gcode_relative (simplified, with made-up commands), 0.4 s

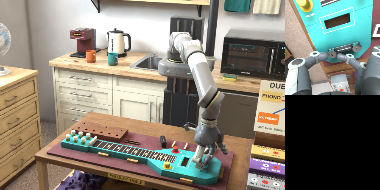R 761 298 73, 1 0 -100, -95 31 0, 24, tips 0 -25 158, 30 122 159, 0 22 160, -30 125 156. Base. Camera 1970 448 809, -88 -31 -35, -34 94 2

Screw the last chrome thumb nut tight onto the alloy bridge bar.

G91 G1 X-0.5 Y-0.6 Z-0.5 A-0.1 B0.3 C-0.4 S17.5
M100 (thumb) 0.0 4.8 0.0
M100 (index) 0.0 -1.8 1.0
M100 (middle) 0.0 -5.4 0.1
